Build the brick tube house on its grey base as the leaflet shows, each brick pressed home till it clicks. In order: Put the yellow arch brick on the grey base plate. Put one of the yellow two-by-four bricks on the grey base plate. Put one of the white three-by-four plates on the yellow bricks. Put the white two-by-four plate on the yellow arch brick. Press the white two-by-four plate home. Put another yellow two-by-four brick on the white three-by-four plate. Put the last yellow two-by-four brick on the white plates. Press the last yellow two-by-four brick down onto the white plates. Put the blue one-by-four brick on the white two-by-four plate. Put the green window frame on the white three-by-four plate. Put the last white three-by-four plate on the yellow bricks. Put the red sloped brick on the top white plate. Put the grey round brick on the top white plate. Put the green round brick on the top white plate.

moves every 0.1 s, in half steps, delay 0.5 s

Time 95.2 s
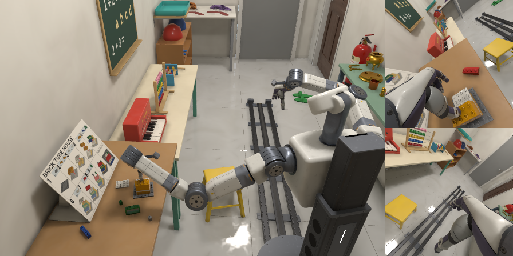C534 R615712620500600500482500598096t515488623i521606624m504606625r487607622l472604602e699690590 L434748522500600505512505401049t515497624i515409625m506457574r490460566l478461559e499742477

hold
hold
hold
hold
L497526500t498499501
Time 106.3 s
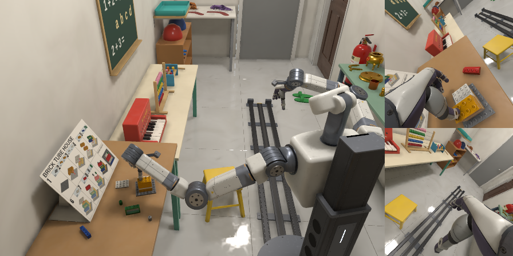C534 R615712620500600500482500598096t515488623i521606624m504606625r487607622l472604602e699690590 L433750525498600501512502401050t514498624i515409625m506457574r490460566l478461559e499742478

L501466493501470501500t495505499
L504474487501450501500t493506499
L505488486500442500500t495505499
L505498486500440500500
L504502487500440500500
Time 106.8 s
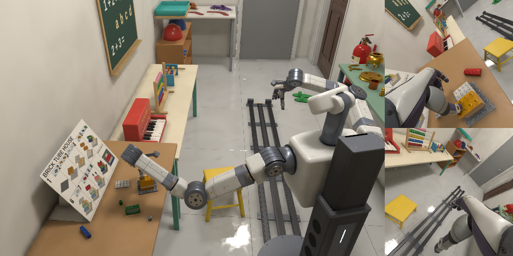C534 R615712620500600500482500598096t515488623i521606624m504606625r487607622l472604602e699690590 L433748525500600504513504401043t523491626i515409625m506457574r490460566l478461559e499742478

L504500484500438500500t499501500
L505500486500438500500
L505500486500438500500
L504502487500440500500
L504500487500440500500
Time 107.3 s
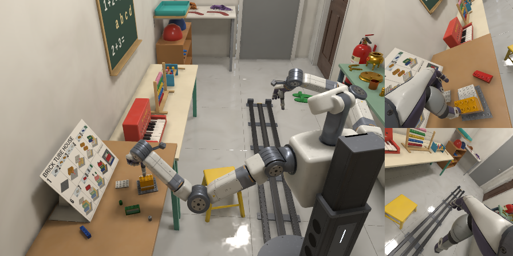C534 R615712620500600500482500598096t515488623i521606624m504606625r487607622l472604602e699690590 L434742522497600504551505414049t516497624i515409625m506457574r490460566l478461559e502748477

L504502487500440500500
L504500487499440499500e499496499
L505500486499438499500
L504500484500438500500
L504502487500440500500
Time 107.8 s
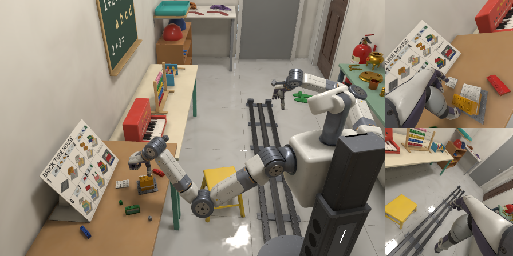C534 R615712620500600500482500598096t515488623i521606624m504606625r487607622l472604602e699690590 L435742518495600502589506455050t515498624i515409625m506457574r490460566l478461559e506755477

L503500486500442500500e492492523
L501500487500454500500e505512569
L501500493500468500500e517524600
L504502499499478499500e518518593
L503502497499478499500e514508572
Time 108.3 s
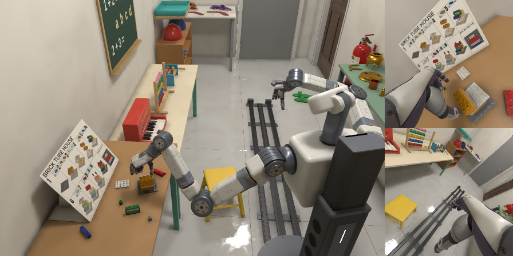C534 R615712620500600500482500598096t515488623i521606624m504606625r487607622l472604602e699690590 L436742514495600500600505508050t515498624i515409625m506457574r490460566l478461559e506755479

L501500496499478499500e509502554
L501500493497468500500e509496559
L503500489499452501500e512490573
L504502487500442500500e513482579
L504502487500438500500e508472572
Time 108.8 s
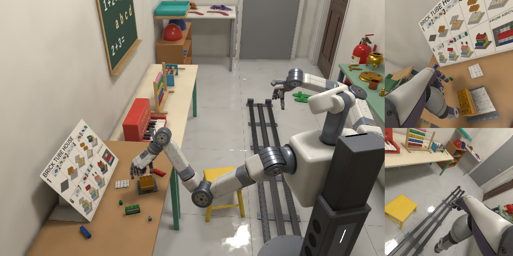C534 R615712620500600500482500598096t515488623i521606624m504606625r487607622l472604602e699690590 L437742512495600498589505545050t515498624i515409625m506457574r490460566l478461559e508757495

L504500484499438499500e505466564
L504500484499440499500e502460558
L504500484499440499500e501456554
L504500487499440501500e498450551
L503502486499438501500e496442547
